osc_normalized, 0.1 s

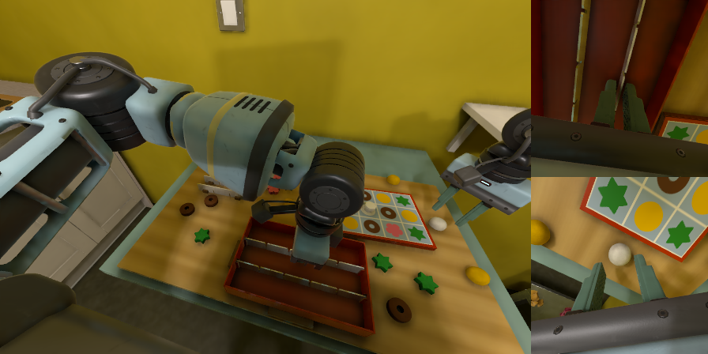R 566 -305 65, 0 0 -100, 71 71 0, 37. L 401 0 41, 1 6 -100, 100 1 1, 11. Base. Head 15 44. Camera 220 22 409, 70 19 -69, 27 -96 0

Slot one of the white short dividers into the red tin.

[0.000, 0.000, 0.000, 0.000, 0.000, 0.000, 0.33, 0.000, -0.001, 0.019, 0.000, 0.000, 0.000, 0.72, 0.000, 0.000, 0.000, 0.000, 0.000]
